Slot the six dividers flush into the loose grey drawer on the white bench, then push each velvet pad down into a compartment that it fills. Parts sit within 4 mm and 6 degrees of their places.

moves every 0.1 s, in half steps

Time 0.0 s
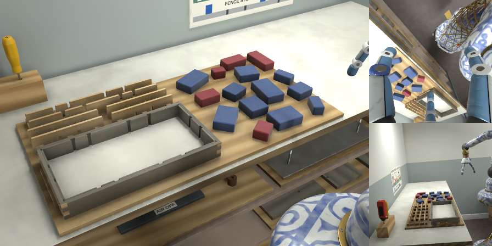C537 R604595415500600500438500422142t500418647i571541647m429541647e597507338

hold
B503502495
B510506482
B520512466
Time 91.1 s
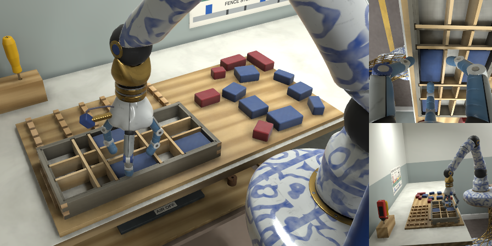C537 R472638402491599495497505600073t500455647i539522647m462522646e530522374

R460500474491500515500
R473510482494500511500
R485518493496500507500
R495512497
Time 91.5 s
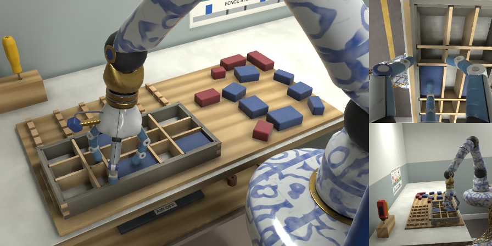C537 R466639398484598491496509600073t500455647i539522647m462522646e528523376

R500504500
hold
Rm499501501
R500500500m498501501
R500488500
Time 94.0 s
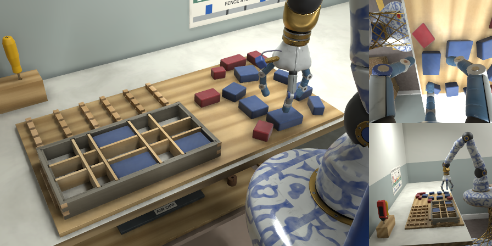C537 R565633452498600499506501600074t500455647i539522647m461523647e561511395

R563528533503502495500
R539530520
R516526509
R505516503
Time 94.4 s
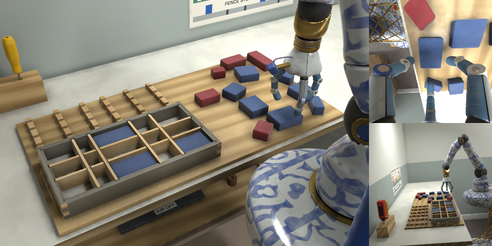C537 R572639456500600500507500600074t500455647i539522647m461523647e558515404

hold
hold
hold
R498506500
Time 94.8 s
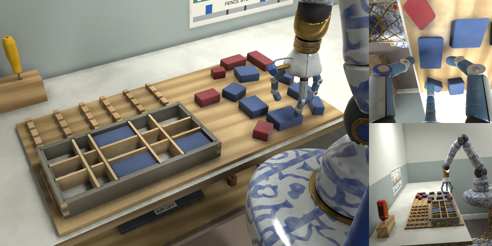C537 R572639456500600500507500600074t500455647i539522647m461523647e558515404

R498514498
R498522498
R500526500
R500524500
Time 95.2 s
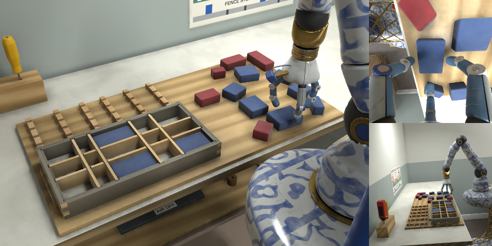C537 R571644456500600500507500600074t500455647i539522647m461523647e557517408

R500522498t500503500i497499500m502498500
R500516500t500509500i492496500m507495500
R500510500t500502500i497499500m502498500
Rt500506498i492496498m508495498
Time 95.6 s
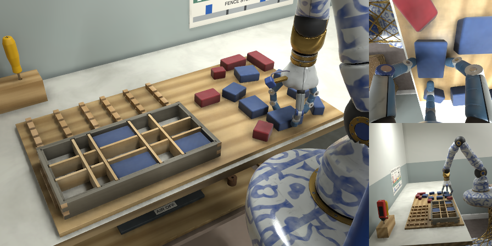C537 R571648456500600500507500600065t500460647i535521647m465520647e556519411

Rt500508498i489493497m511494497
Rt500511497i486491496m514492496
Ri489491497m509495497
Rt500513497i488488496m508496498
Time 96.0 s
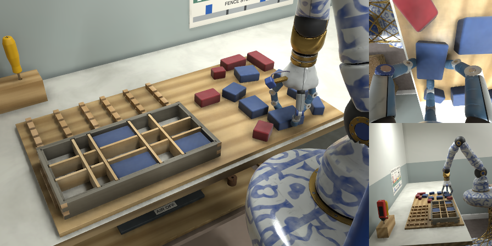C537 R571648456500600500507500600052t500462646i530522646m477513643e556519411

Ri489486496m505498499
R500496500m504498499
R500484500
R500468500
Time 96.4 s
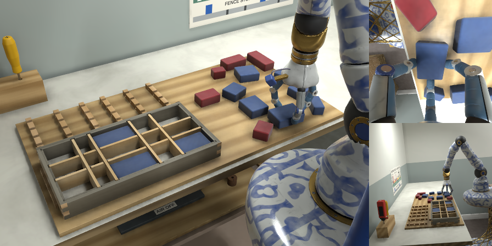C537 R571645456500600500507500600051t500462646i530522646m478513644e557518410

R494446499i489485496
R482432498500498500500
R447438498
R411456496498498500500i489484496
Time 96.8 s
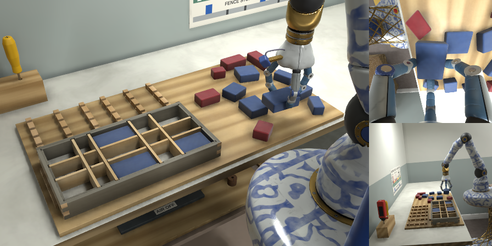C537 R563632455500600501506499600051t500462646i531521646m478513644e559513398

R387478494498498500500
R381492492500496500500
R379498492
R379500492500496502500
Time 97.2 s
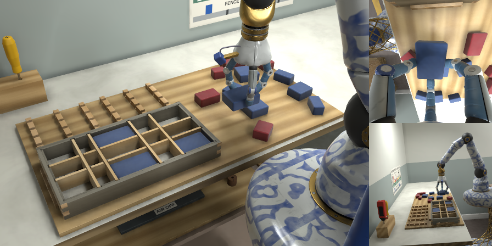C537 R537630453501600501503499600051t500462646i531521646m478513644e552514393

R379500492500496502500e445518491
R380500490500496502500i489484495m502498499
R382502490500496502500
R389504492500496502500
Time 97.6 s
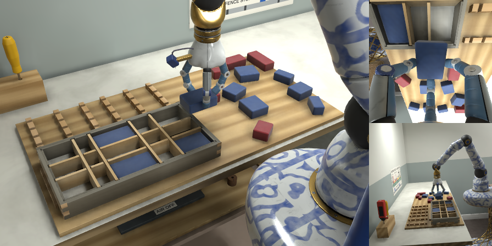C537 R514630451501600500501500600051t500462646i532520646m478513644e539518392

R405510493500496502500
R425514495
R453518499
R478520500
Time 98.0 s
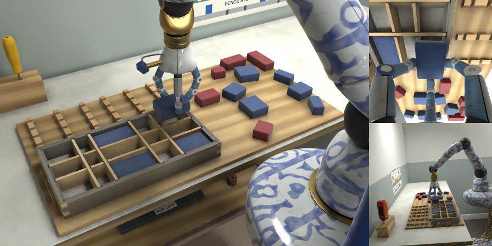C537 R498633449501600500499500600051t500462646i532520646m478513643e530524392

R492512500i490483495m501498499
hold
hold
R502500500500500502500
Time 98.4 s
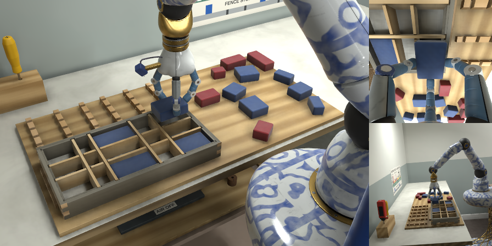C537 R497635449500600500499500600051t500462646i533519646m478512643e530525392

hold
hold
R498504500500498502500
R498510500497496504500
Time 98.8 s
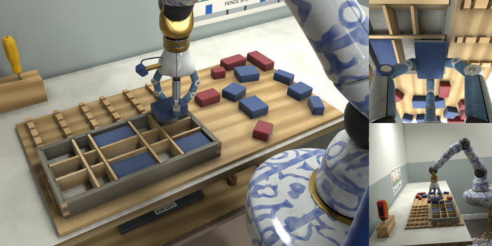C537 R497635449499600500498500600051t500462646i533519646m478512643e530525393

R500512500t500513497i488485495m500499500
R500512500t500510498i490490497
R500510500t500503499i497496499
R500508500t500499500i501500500m500501500
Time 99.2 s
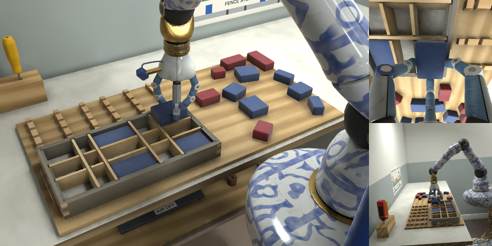C537 R496638449498600499497501600053t500461646i533520647m478512643e529526394

R500508500t500499500i502500500m499501500
R500508500500500498500t500499500i502500500m498501500
R500506500t500498500i502500500m497501500
Rt500494500i505502500m493504501
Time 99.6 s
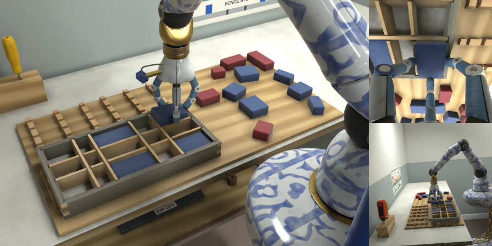C537 R496640449499600499497501600057t500459646i535521647m476513643e528527395

Rt500493500i506502500m488507502
Rt500496500i505502500m488507502
R500498500t500501500i501500500m491506502
R500488500t500502500
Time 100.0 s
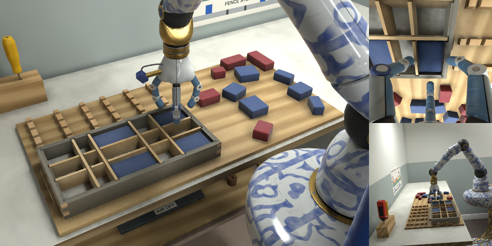C537 R496639449499600499497501600073t500454646i539523647m464521646e528527395

R498478498m497502501
R487478491497500505500
R473484484494500511500
R464488478493500513500
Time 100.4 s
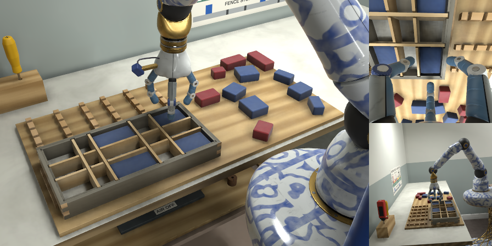C537 R492635446494600496497504600073t500455646i539523647m462522647e530525394

R458492473491500515500
R458498473491500515500
R464504478491500513500e496504501
R478514487494500509500
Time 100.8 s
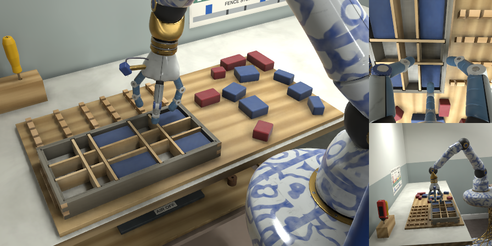C537 R484635441485598490497510599073t500455646i539523647m462522647e531525394

R491520494
R498514498
hold
hold
hold
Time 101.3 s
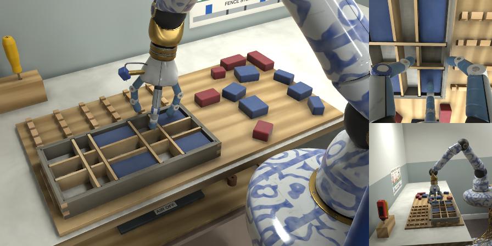C537 R483638440484598489496510599073t500455646i539523647m462522647e530526395

R500492500
R498486500
R491488496
R482496490
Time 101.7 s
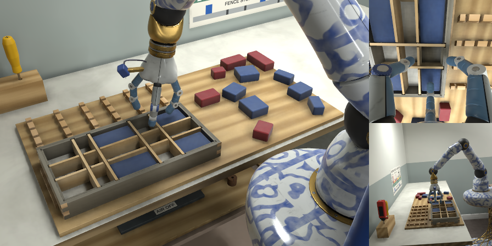C537 R483636440484598489496510599073t500455646i539523647m462522647e530525394

R478506487
R482514490
R491518496
R496516497
